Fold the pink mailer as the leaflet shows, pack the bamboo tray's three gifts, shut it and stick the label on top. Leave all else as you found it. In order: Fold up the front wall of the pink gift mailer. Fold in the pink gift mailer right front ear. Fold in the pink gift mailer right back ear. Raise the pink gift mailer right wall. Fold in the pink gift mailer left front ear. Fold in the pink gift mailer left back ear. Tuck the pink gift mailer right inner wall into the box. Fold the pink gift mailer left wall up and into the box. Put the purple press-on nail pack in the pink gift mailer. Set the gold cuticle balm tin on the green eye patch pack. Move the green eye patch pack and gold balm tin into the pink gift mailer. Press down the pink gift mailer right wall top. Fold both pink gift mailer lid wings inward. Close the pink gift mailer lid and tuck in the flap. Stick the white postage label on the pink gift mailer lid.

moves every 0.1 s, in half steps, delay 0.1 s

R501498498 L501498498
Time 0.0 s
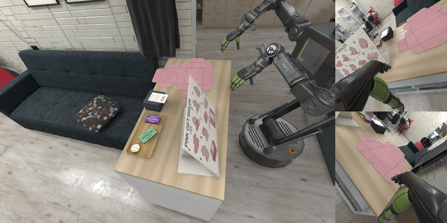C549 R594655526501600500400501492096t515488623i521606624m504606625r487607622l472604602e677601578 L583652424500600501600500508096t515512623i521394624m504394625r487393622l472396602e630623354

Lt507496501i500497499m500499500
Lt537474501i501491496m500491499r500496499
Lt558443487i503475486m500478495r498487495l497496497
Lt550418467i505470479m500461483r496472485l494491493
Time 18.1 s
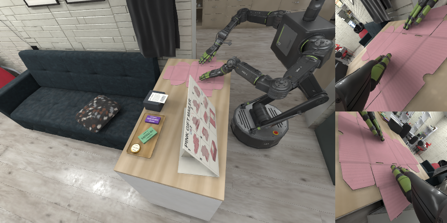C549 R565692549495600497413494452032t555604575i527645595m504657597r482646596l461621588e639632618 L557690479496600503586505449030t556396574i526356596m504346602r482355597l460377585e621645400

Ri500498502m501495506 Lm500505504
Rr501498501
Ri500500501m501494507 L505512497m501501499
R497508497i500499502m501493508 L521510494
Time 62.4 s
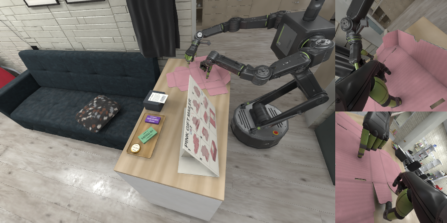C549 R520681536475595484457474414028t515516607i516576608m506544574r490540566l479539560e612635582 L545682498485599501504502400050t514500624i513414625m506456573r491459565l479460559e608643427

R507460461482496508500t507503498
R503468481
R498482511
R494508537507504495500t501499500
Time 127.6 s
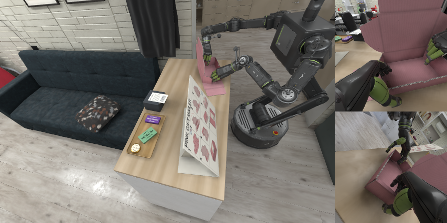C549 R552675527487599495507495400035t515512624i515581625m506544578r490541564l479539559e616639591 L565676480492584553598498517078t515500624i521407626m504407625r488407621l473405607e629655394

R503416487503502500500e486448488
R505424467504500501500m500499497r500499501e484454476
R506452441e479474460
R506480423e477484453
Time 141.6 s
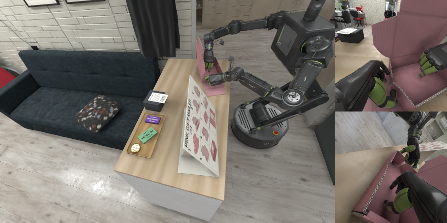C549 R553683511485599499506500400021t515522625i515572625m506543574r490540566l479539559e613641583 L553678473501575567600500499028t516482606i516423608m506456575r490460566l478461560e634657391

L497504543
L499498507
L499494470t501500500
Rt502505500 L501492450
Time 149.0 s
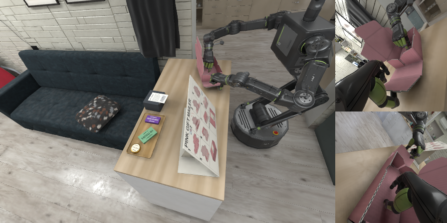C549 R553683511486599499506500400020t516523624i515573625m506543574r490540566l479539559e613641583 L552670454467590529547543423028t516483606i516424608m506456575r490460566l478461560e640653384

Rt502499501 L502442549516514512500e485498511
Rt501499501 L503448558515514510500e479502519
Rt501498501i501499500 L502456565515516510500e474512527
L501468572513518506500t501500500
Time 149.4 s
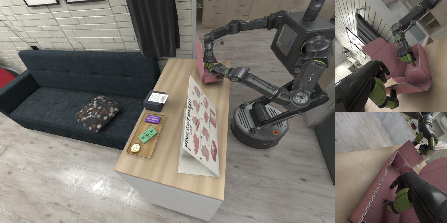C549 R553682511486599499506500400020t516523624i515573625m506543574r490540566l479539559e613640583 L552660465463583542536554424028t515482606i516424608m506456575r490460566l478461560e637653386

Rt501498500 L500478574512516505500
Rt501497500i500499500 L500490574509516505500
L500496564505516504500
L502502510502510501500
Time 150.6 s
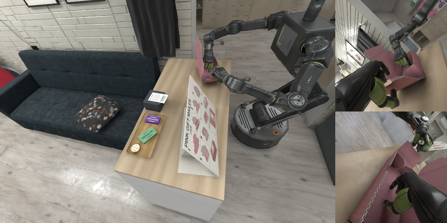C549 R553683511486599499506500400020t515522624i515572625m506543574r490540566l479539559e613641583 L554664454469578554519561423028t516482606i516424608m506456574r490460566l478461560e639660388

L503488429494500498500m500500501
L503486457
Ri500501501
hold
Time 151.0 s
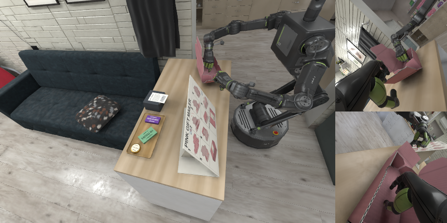C549 R553683511486599499506500400020t515522624i515572625m506543574r490540566l479539559e613641583 L555662444470579553520559422028t516482606i516424608m506456575r490460566l478461560e641657385

L499500504
Rt500495501
Ri501502500 Lt501502504i499497505
Rt500494502 Lt502509512i498488514
Lt498518516i498476515
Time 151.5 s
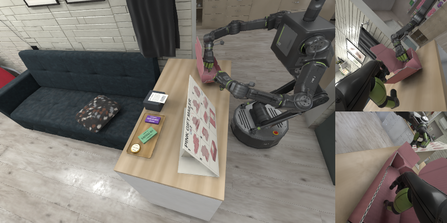C549 R553683511486599498506499400020t515522624i515571626m506543574r490540566l479539559e613641583 L555662444470580552520559422029t516483607i516423609m506456575r490460566l478461560e641657385

Lt498525512i500475508
Rt500493501 Li501486502
Lt501511500
Lt500503499
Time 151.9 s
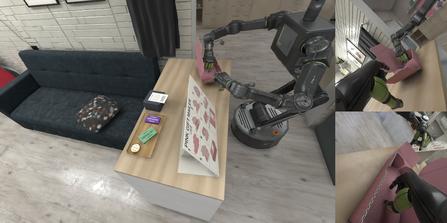C549 R554682511486599499506500400021t515522625i516573626m506543574r490540566l479539559e613640583 L555662444470580552520559422069t515509624i515394623m506456575r490460566l478461560e641657385

Ri499501500 Lt499502499
Rt500493500
Li500499500
Rt501492500 Lt500501500
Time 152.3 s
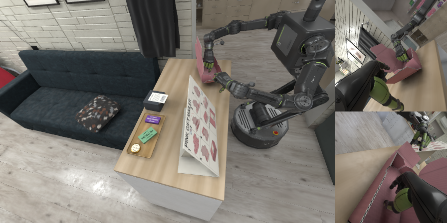C549 R554682511486599499506500400021t514522625i515572625m506543574r490540566l479539559e613640583 L555662444470580552520559422071t515512623i515395624m506456575r490460566l478461560e641657385

hold
Rt501493501
L505492494497496503500t500484502i500509502
L521472476494492513500t500483502i500512502
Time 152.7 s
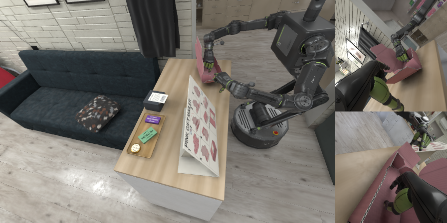C549 R554683510486599499506499400021t514521624i515572625m506543574r490540566l479539559e613641583 L555662444469580552520559422072t515512623i515395624m506456575r490460566l478461560e641657385

Ri499502500 L529464470493490518500t500485501i500512501
L519476482495494512500t500490500
Ri500503501 Lt500489500
Rt502493502 Lt500488500i500505499
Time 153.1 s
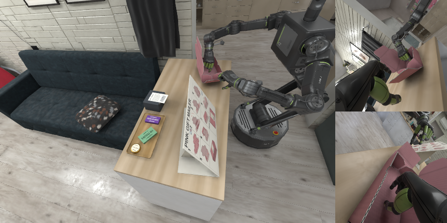C549 R554683511486599499506500400021t514521624i515572625m506543574r490540566l479539559e613641583 L559656438459578547519557420043t515491625i515410626m506456575r490460566l478461560e649655379

Lt500496500i500509500
Lt500498500i500510500
Rt502492501 Lt500498500i500509500
Lt500498500i500504500
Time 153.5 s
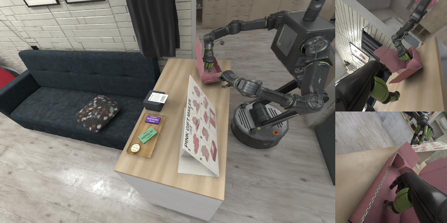C549 R554682511486599499506500400021t515522625i515573626m506543574r490540566l479539559e613641583 L559657439460578547519557420033t515485625i515419626m506456575r490460566l478461560e648655380

Lt500498500i500503500
Lt500497499i500505499m500500499r500500499l501500499
Rt502492501i499503500 Lt500499500i500501500r500499500
Lr500499500
Rt502491501 Lt500501500r500500501
Lm500500501
hold
Ri500502500
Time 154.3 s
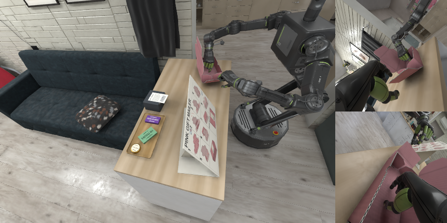C549 R554683511486599499506500400022t515522625i515573625m506543574r490540566l479539559e613641583 L559657439460578547519557420028t515483624i515424626m506457575r490460567l479461559e648655380

Rt503491500
hold
Rt503491501 L500510503e505498497
Ri500501501 L500536503503500500500e508510499
L495556509506504500500
L487560521508512499500
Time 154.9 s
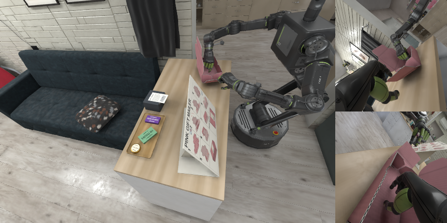C549 R553683510486599499506500400022t515521624i515573625m506543574r490540566l479539559e613641583 L559662439460578548519558421028t515483624i515424626m506457575r490460567l479461559e649655379

L480544535508518499500
L478518550508520499500
L482492558508520497500
L489474559507518498500i500500499
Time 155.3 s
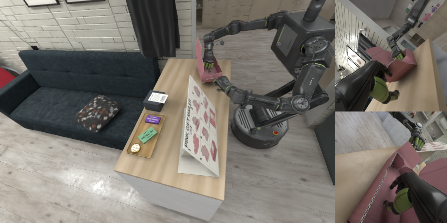C549 R553683510486599498506499400022t515521624i515572626m506543574r490540566l479539559e613641583 L555669449469574560507565424028t515483624i515424626m506457575r490460567l479461559e639663390

Ri499502500 L493466560507516498500
Rt502492501 L496474563510516498500
L496486565513518500500e465504541
L499496568517520502500e469508545
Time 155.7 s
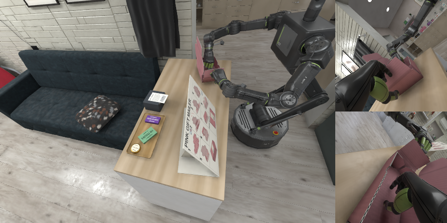C549 R554683510486599499506500400022t515521624i515573625m506543574r490540566l479539559e613641583 L554664461477570567499569428027t515483624i515424625m506456575r490460567l479461559e633663396

L501502567513516503500
L499506562499506502500
L497506553484500500500i499499501
L497504540473496498500
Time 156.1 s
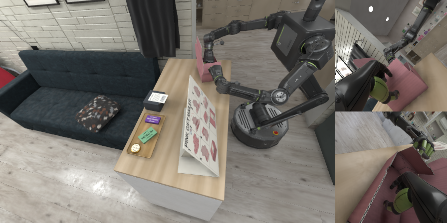C549 R553683510486599499506500400022t515521624i515573625m506543574r490540566l479539559e613641583 L553664475482569571493571430027t515483624i515426625m506456575r490460567l479461559e626664405

L498506530466494497500
L499506523464492498500i500498501
Ri500501501 L498506514464492498500
Rt502493502 L498506511464492498500
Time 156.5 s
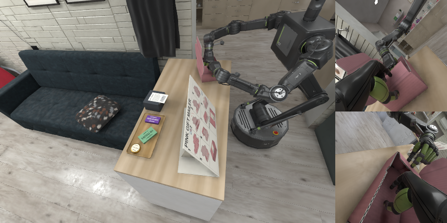C549 R553683510486599499506500400022t515521624i515573625m506543574r490540566l479539559e613641582 L553666479481583553497553415028t515483624i514423626m506456575r490460567l479461559e623659405

Rt503493502 L497504513464494498500
L497506513463494497500i500501499
Ri501501500 L498506509469494499500e482462506
L499504504483496501500i500502499
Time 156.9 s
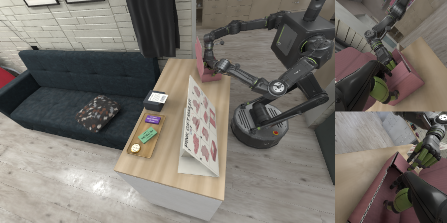C549 R553682511486599499506500400021t515522625i515573626m506543574r490540566l479539559e613640583 L553668481481594528502529404028t515483624i515422626m506456575r490460567l479461559e619651406

hold
Ri500500499 L499500502498500499500i501502500
Rt502491500 L499500502i501502500
hold
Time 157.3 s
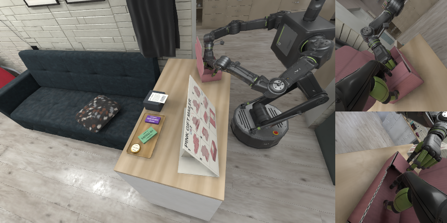C549 R553682511486599499506500400021t515522625i515573625m506543574r490540566l479539559e613640582 L552668481481595524503525403028t515483624i515423625m506456575r490460567l479461559e618648406

Ri500499500 Li500503500
hold
Rt502492501 L500502503494500500500t500495500i500505500
L499504507481498497500i500505500
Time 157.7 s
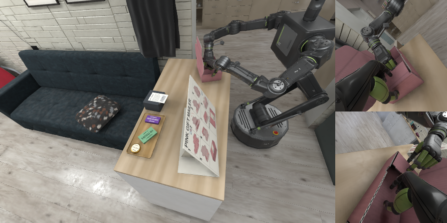C549 R553683510486599499506500400022t515521624i515573625m506543574r490540566l479539559e613640582 L552668481481595524503525403028t515482624i515424625m506456575r490460567l479461559e618648406

L498506511473496495500i500505500
L497508513468496494500t500501500i500505500
L497510513467494495500t500497499i500504499r500500499
L498510509469494497500t501486497i501514497m500500497r500500498l500500499
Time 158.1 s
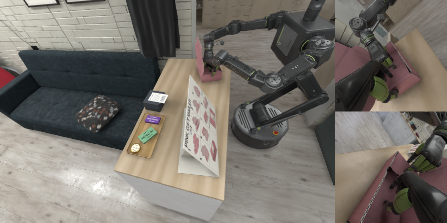C549 R553683510486599499506500400022t515521624i515573625m506543574r490540566l479539559e613641582 L552670482485599504506505400023t515480624i515428626m506456575r490460567l479461559e614643410

Rt501493502i499500501 L499512507469496497500t501484497r500500497l500500497
L500512506467496498500t501488498i501510498m500500497r500500497
L499516507469496499500t501487497i501508498m500500497r500500497l500500498
Rt502494501 L499520507469496499500t501486497i501509498m500500497r500500497l500499498
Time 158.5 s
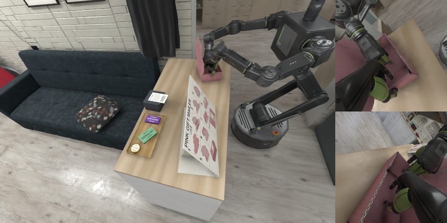C549 R554682510486599499506500400022t515521625i515572626m506543574r490540566l479539559e613640582 L552672481488597479510480402015t515475624i516435624m506457571r490460563l479461557e610637418

L499518507473496498500t502484497m500500497
L502512507486498498500t502483496i501506499m500500497r500499498l500499498
L502506507t502485496m500500497r500499498l500499498
Rt502493500 L500506506500502500500t502488498i500500501m500500497r500500497l500499498
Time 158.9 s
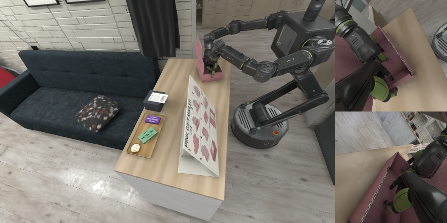C549 R554682510486599499506500400021t515521625i515572626m506543574r490540566l479539559e613640582 L552674481489593464512466407010t515474624i516440623m506457567r490459560l478459554e607634424

Ri500501500 Lt501492499i499497501r500499497l500499498
Lt501494499i499495501m500499498
Ri501501500 L503508505498500499500t502489497i500499500m500499500
L502510504496500499500t503479494i502512496r499499501l501501501
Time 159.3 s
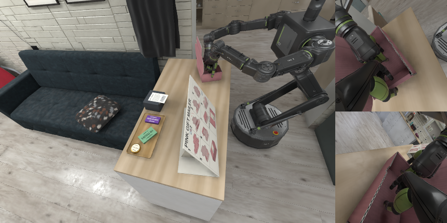C549 R554683510486599498506499400022t515521624i515572626m506543574r490540566l479539559e613641583 L552674481489593464512465407013t515474624i516436624m507456564r490458557l478458552e607634424

Rt503494501 L502512501496500499500t503475492i503518494r499499500l501501500
L502512501496500499500t503474492i503518494
Rt502495501 L501516498493500499500t503473491i503519493m500500499l500500499
L503520497i503520493r500500499
